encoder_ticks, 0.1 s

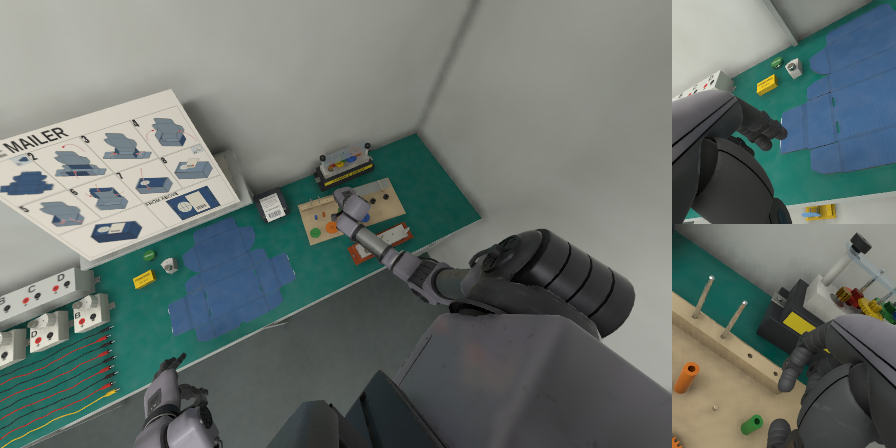R joints -2 6 79 -18 -44 40, 467 -368 860, 4 -1 -100, 88 -48 4, 12, tips 16 27 109, 23 65 110, 5 44 74, -11 40 66, -27 38 59. L joints -20 23 124 14 -65 14, 382 347 1005, 0 0 -100, -100 0 0, 96, tips 15 12 123, 26 -105 124, 5 -106 125, -16 -106 122, -40 -102 103. Torso joints 641. Base. Camera 198 -42 1728, 24 -27 -93, -74 -67 0
2030,2122,2949,1848,1547,2500,12,16,27,109,23,65,110,5,44,74,-11,40,66,-27,38,59,1823,2315,3458,2205,1303,2209,96,15,12,123,26,-105,124,5,-106,125,-16,-106,122,-40,-102,103,641,0,0,2048

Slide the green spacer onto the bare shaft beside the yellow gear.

2037,2121,2931,1842,1559,2505,12,16,27,109,23,65,110,5,44,74,-11,40,66,-27,38,60,1823,2316,3458,2206,1303,2209,96,15,12,123,26,-105,124,5,-106,125,-16,-106,122,-40,-102,103,641,0,0,2048
